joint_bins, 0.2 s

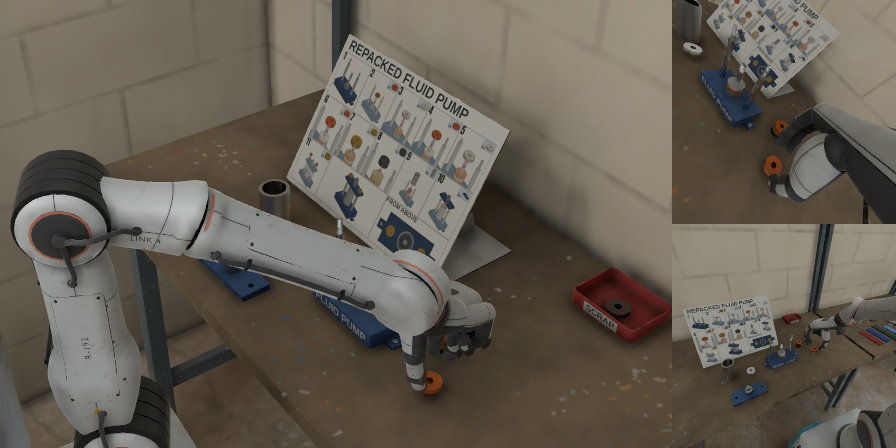R joints 24 -9 128 31 53 -94, 506 -58 57, 3 1 -100, 87 49 3, 53, tips 21 29 177, 34 103 178, 9 103 178, -14 57 94, -30 55 85. Torso joints 369. Base. Camera -153 -884 1104, 41 68 -60, 86 -52 0

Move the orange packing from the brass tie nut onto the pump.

128 130 130 132 124 125 99 128 128 128 128 128 128 128 128 128 128 128 128 128 128 128 128 128 128 128
